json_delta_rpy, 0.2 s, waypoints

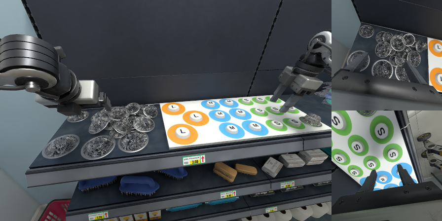R 490 -508 1116, 12 12 -99, -95 29 -8, 58. L 501 147 1162, 65 2 -76, -2 -100 -5, 101. Base. Head -10 33. Camera 128 -15 1372, 83 -15 -54, -17 -98 0

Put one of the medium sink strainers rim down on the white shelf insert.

{"right": {"position": {"x": 13.6, "y": 76.6, "z": 12.0}, "rotation": {"roll": 25.9, "pitch": 1.0, "yaw": -7.9}}, "left": {"position": {"x": 63.7, "y": -52.4, "z": -36.1}, "rotation": {"roll": 2.9, "pitch": -0.7, "yaw": 7.0}}, "base": {"forward": -0.6, "left": 0.0, "turn_left": 0.0}}
